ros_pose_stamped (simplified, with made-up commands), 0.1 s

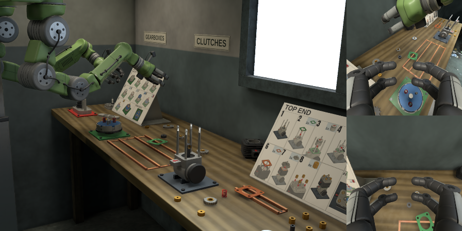R 658 -206 270, 79 -20 -58, -25 -97 0, 27, tips 19 -22 130, 18 22 130, -18 22 131, -18 -22 130. L 534 -27 270, 29 -76 -59, -93 -36 1, 30, tips 19 23 131, 18 -23 131, -18 -23 130, -18 23 130. Base. Camera -649 -1523 548, 70 67 -23, 69 -72 1
right_pose: {position: {x: 0.6580, y: -0.2064, z: 0.2699}, orientation: {x: 0.883, y: -0.112, z: 0.452, w: 0.058}}
right_gripper: {position: 0.0272}
right_thumb: {thumb_x: 0.0188, thumb_y: -0.0217, thumb_z: 0.1304}
right_index: {index_x: 0.0184, index_y: 0.0216, index_z: 0.1301}
right_middle: {middle_x: -0.0184, middle_y: 0.0218, middle_z: 0.1306}
right_ring: {ring_x: -0.0184, ring_y: -0.0221, ring_z: 0.1302}
left_pose: {position: {x: 0.5339, y: -0.0270, z: 0.2700}, orientation: {x: 0.735, y: -0.503, z: 0.374, w: 0.260}}
left_gripper: {position: 0.0300}
left_thumb: {thumb_x: 0.0186, thumb_y: 0.0232, thumb_z: 0.1310}
left_index: {index_x: 0.0184, index_y: -0.0228, index_z: 0.1308}
left_middle: {middle_x: -0.0184, middle_y: -0.0229, middle_z: 0.1304}
left_ring: {ring_x: -0.0184, ring_y: 0.0231, ring_z: 0.1304}
base: {forward: 0.0000, left: 0.0000, turn_left: 0.000}

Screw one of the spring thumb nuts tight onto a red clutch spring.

right_pose: {position: {x: 0.6568, y: -0.2085, z: 0.2703}, orientation: {x: 0.883, y: -0.112, z: 0.452, w: 0.057}}
right_gripper: {position: 0.0274}
right_thumb: {thumb_x: 0.0188, thumb_y: -0.0222, thumb_z: 0.1302}
right_index: {index_x: 0.0184, index_y: 0.0214, index_z: 0.1301}
right_middle: {middle_x: -0.0184, middle_y: 0.0215, middle_z: 0.1299}
right_ring: {ring_x: -0.0184, ring_y: -0.0223, ring_z: 0.1301}
left_pose: {position: {x: 0.5327, y: -0.0291, z: 0.2707}, orientation: {x: 0.735, y: -0.504, z: 0.373, w: 0.258}}
left_gripper: {position: 0.0299}
left_index: {index_x: 0.0184, index_y: -0.0229, index_z: 0.1307}
left_middle: {middle_x: -0.0184, middle_y: -0.0228, middle_z: 0.1305}
left_ring: {ring_x: -0.0184, ring_y: 0.0231, ring_z: 0.1305}
base: {forward: -0.0091, left: -0.0320, turn_left: -0.017}
